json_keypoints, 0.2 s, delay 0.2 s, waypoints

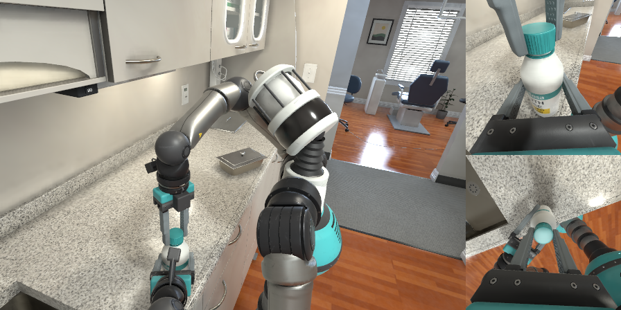R 269 171 175, 0 0 -100, -46 -89 0, 37. L 275 160 88, 41 -84 -36, -90 -44 0, 64. Camera 4 595 635, 28 -85 -44, -94 -34 7
{"right": {"points": [268.7, 170.7, 295.1, 281.6, 196.2, 175.2, 255.4, 145.9, 175.1]}, "left": {"points": [225.3, 260.5, 131.4, 237.2, 141.6, 88.0, 312.2, 178.6, 87.9]}}

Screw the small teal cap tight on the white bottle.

{"right": {"points": [268.6, 169.2, 295.1, 280.2, 191.5, 175.4, 257.0, 150.3, 174.8]}, "left": {"points": [224.0, 259.3, 131.6, 242.4, 143.1, 87.8, 307.9, 176.9, 87.5]}}
